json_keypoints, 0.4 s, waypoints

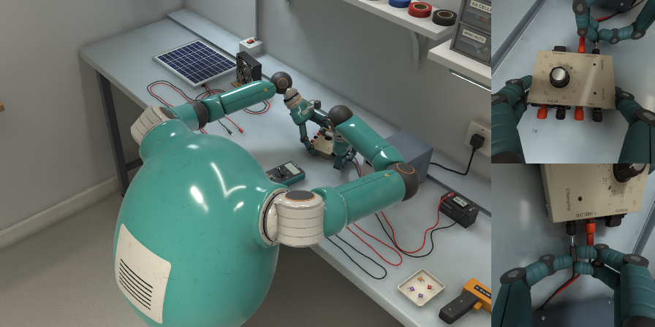R 577 -12 13, 37 6 -93, 92 15 37, 1, tips 0 -9 129, 12 11 130, -12 8 130. L 591 101 22, 14 -66 -74, -98 -20 -1, 103, tips 0 60 146, 12 -60 147, -12 -60 147. Base. Camera -608 -735 1147, 54 54 -65, 70 -72 -1
{"right": {"points": [533.1, -18.3, 124.1, 567.6, -13.2, 8.8, 587.1, -10.1, 16.7], "thumb": [0.0, -9.3, 128.9], "index": [11.5, 10.5, 130.2], "middle": [-11.5, 7.7, 130.0]}, "left": {"points": [573.7, 180.2, 110.5, 530.5, 88.7, 21.4, 650.9, 113.3, 22.5], "thumb": [0.0, 59.9, 146.0], "index": [11.5, -59.8, 146.7], "middle": [-11.5, -60.4, 146.5]}, "base": [0.0, 0.0, 0.000]}

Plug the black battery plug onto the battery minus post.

{"right": {"points": [532.1, -14.6, 121.4, 567.2, -9.3, 6.4, 585.5, -6.4, 13.8], "thumb": [0.0, 12.4, 110.6], "index": [11.5, -9.7, 116.9], "middle": [-11.5, -10.3, 117.7]}, "left": {"points": [574.2, 180.2, 109.4, 537.9, 90.0, 20.6, 644.0, 111.8, 21.1], "thumb": [0.0, 13.0, 140.8], "index": [11.5, -19.3, 144.1], "middle": [-11.5, -20.9, 144.9]}, "base": [-0.1, 0.1, 0.000]}
